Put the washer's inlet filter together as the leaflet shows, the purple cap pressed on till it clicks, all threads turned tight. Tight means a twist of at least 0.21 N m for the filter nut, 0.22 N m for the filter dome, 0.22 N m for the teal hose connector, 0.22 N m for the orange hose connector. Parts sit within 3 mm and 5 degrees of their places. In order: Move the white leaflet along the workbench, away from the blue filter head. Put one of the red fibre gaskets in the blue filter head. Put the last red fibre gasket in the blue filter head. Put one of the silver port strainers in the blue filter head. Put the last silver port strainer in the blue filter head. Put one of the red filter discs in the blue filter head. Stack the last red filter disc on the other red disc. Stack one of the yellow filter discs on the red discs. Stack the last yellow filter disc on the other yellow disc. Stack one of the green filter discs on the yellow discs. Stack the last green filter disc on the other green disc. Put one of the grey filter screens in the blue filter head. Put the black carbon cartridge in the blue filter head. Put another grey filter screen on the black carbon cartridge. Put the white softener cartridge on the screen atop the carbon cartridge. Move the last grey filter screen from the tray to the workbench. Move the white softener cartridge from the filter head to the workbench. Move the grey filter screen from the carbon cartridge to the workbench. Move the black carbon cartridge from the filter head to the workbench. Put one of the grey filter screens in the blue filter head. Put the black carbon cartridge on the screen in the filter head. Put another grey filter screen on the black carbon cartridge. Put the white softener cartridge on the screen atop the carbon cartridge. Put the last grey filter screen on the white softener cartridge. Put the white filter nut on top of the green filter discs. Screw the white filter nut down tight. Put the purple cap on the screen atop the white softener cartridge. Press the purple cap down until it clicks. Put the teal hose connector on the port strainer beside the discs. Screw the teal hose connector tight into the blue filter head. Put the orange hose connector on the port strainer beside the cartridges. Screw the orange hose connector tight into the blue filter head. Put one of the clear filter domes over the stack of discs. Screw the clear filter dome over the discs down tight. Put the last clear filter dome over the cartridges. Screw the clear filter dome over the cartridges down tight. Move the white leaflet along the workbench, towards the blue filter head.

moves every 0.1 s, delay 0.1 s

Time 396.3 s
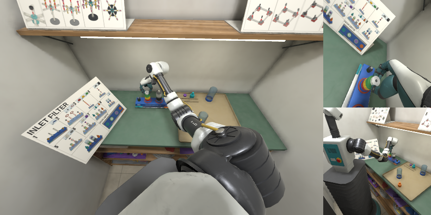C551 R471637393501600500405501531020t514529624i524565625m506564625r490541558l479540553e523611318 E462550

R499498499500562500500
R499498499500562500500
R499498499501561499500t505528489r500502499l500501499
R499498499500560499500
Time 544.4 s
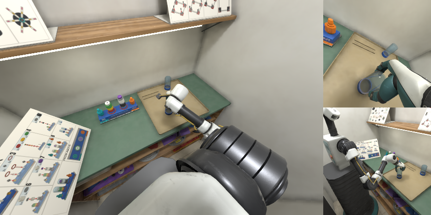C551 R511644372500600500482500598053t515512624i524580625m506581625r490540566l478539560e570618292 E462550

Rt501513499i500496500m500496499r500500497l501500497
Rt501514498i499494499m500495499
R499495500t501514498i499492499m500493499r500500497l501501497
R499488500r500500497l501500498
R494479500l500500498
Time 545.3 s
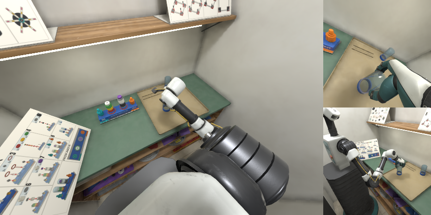C551 R505633372500600500484500599051t515515624i524580625m506580625r491540559l479540554e561621296 E462550

R459468504500504500500
R461470503500504499500r499501498l500501498
R466475503500504499500
R476482501500504499500
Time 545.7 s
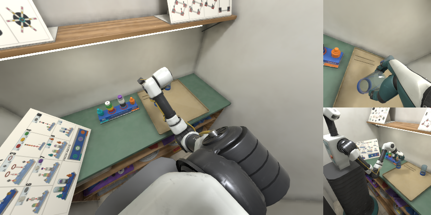C551 R491621374500600500490500599051t515515624i524580625m506580625r490541557l479541551e529626299 E462550

R488490500t500513499r500502499
hold
hold
hold
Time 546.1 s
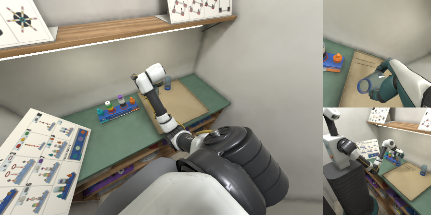C551 R486618374501600500493500600051t515514625i524580625m506580625r490543556l478541551e516624300 E462550

hold
hold
R499498498
hold
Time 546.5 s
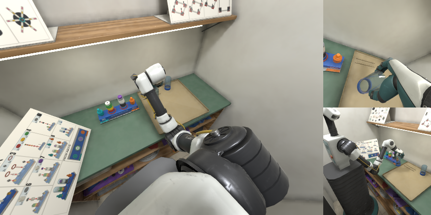C551 R486618374501600500493500600051t515514625i524580625m506580625r490543556l478541551e516624300 E462550

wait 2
B500501504
B501503516
R499497498 B502505533
B503508549
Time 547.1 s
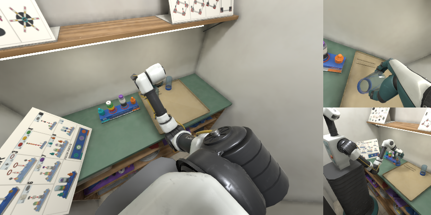C551 R486618374500600500493500600051t515514625i524580625m506580625r490543556l478541551e514624300 E462550

B503510560
B504511565
B504511566
B503510561
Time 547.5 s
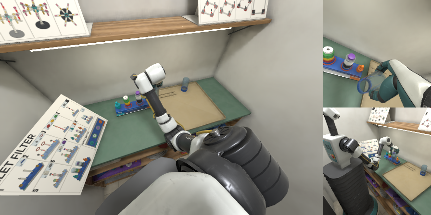C551 R486618374501600500493500600051t515514625i524580625m506580625r490543556l478541551e513624300 E462550

B502508549
R502498498 B502505535
B501502517
R501499499500500501500
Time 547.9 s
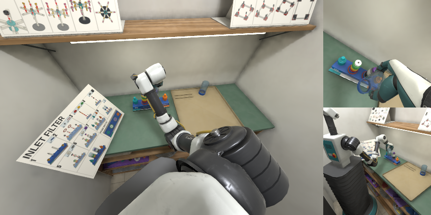C551 R486618374501600500493500600051t515514625i524580625m506580625r490543556l478541551e517624300 E462550

hold
hold
hold
R492484503500501500500
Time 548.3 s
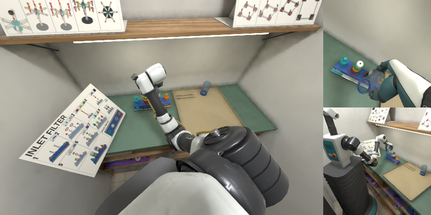C551 R486618374500600500493500600051t515514625i524580625m506580625r490543556l478541551e517624300 E462550

R485471510
R473468522501502500500
R463476530501503500500
R460485531500503500500
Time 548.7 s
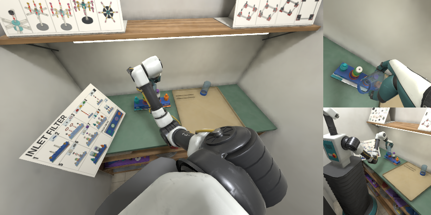C551 R481611378500600500494500600051t515514625i524580625m506580625r490543556l478541551e508619305 E462550

R465492526500503500500
R479497515
R492498505501501500500
R499498500
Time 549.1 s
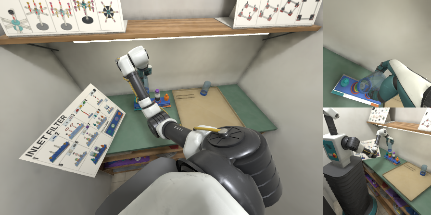C551 R468607389500600499498501600051t515514625i524580625m506580625r490543556l478541551e496609309 E462550

hold
hold
R501500498
R502503497
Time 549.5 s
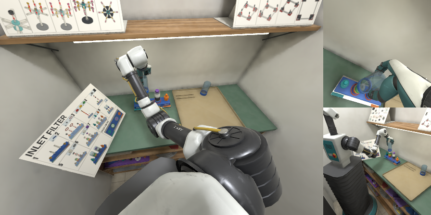C551 R468607389500600500498500600051t515514625i524580625m506580625r490543556l478541551e495609309 E462550

R502505497
R501507497
R500510498
R500514498
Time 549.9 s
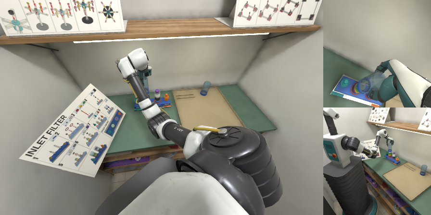C551 R468610389500600500498500600051t515514625i524580625m506580625r490543556l478541551e497610308 E462550

R500520498
R500526499
R499529499
R500529499
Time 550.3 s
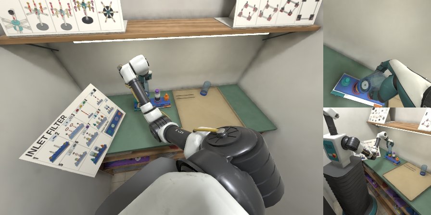C551 R468618389500600500498500600051t515514625i524580625m506580625r490543556l478541551e499614306 E462550

R500525498
R500521498
R499515498
R500511498
